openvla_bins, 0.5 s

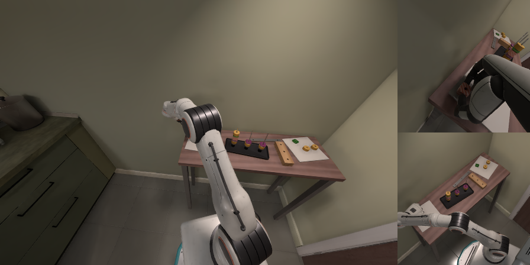R -32 -2 980, -1 60 80, 100 -5 5, 14, tips 24 41 154, 24 92 155, 9 61 101, -14 57 91, -30 56 81. Base. Camera 682, 0 -73 -69

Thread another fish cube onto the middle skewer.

132 122 120 128 124 126 0 128 129 128 128 127 128 128 128 122 128 129 123 128 129 124 128 128 128
